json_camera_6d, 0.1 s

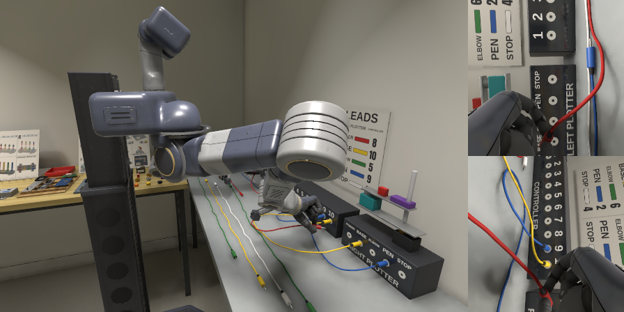R 259 223 734, 65 76 7, 33 -36 87, 2, tips 18 35 106, 19 57 108, 6 45 63, -10 43 56, -22 42 51. L 110 89 1227, 34 38 86, -94 12 32, 1, tips 17 -35 106, 20 -57 108, 6 -45 63, -10 -43 56, -22 -43 50. Base. Camera 486, -1 -96 -27
{"right": {"position": [0.259, 0.223, 0.734], "rotation": [-0.684, 0.544, 0.486, 0.330, -0.363, 0.871], "gripper": 0.002, "thumb": [0.018, 0.035, 0.106], "index": [0.019, 0.057, 0.108], "middle": [0.006, 0.045, 0.063], "ring": [-0.010, 0.043, 0.056], "little": [-0.022, 0.042, 0.051]}, "left": {"position": [0.110, 0.089, 1.227], "rotation": [-0.015, 0.917, -0.399, -0.939, 0.124, 0.321], "gripper": 0.001, "thumb": [0.017, -0.035, 0.106], "index": [0.020, -0.057, 0.108], "middle": [0.006, -0.045, 0.063], "ring": [-0.010, -0.043, 0.056], "little": [-0.022, -0.043, 0.050]}, "base": [0.000, 0.000, 0.000]}

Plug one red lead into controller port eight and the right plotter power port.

{"right": {"position": [0.261, 0.223, 0.733], "rotation": [-0.699, 0.555, 0.451, 0.272, -0.377, 0.886], "gripper": 0.000, "thumb": [0.019, 0.044, 0.102], "index": [0.021, 0.048, 0.103], "middle": [0.007, 0.045, 0.063], "ring": [-0.010, 0.042, 0.056], "little": [-0.022, 0.042, 0.051]}, "left": {"position": [0.117, 0.095, 1.207], "rotation": [-0.052, 0.913, -0.405, -0.906, 0.127, 0.403], "gripper": 0.000, "thumb": [0.018, -0.043, 0.101], "index": [0.021, -0.048, 0.103], "middle": [0.006, -0.045, 0.062], "ring": [-0.010, -0.043, 0.056], "little": [-0.022, -0.042, 0.050]}, "base": [0.000, 0.000, 0.000]}
